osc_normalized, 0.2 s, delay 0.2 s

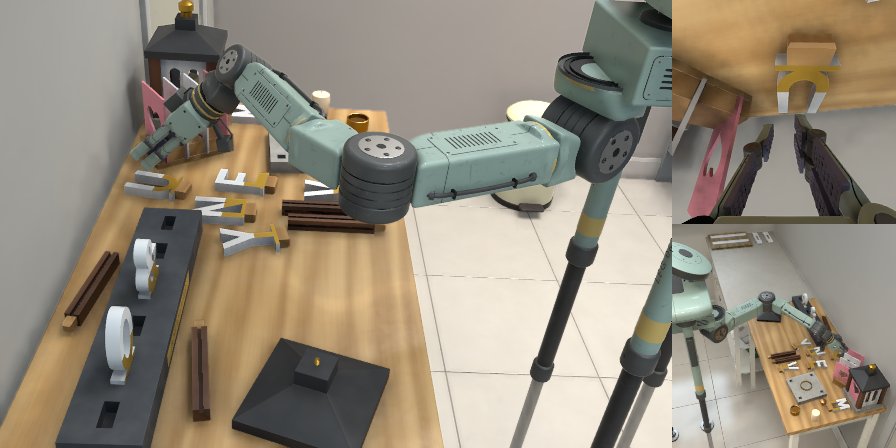R 910 -198 864, 69 -16 -71, 23 97 0, 26. Base. Camera 673 947 1489, -7 -83 -55, -100 4 7

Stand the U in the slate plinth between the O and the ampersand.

[0.000, -0.006, -0.066, 0.000, 0.000, 0.000, 0.57, 0.000, 0.000, 0.000]
